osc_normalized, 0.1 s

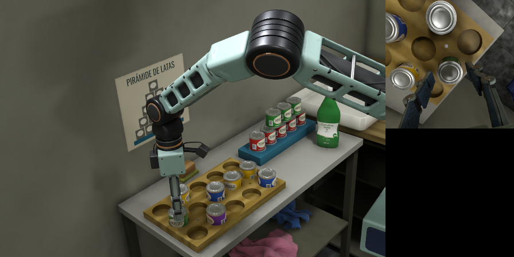R 557 196 71, 0 1 -100, -70 72 1, 66. Camera -126 871 795, 59 -66 -47, -78 -62 -9

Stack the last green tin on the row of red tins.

[-0.001, 0.002, -0.022, 0.000, 0.000, 0.000, 0.04]
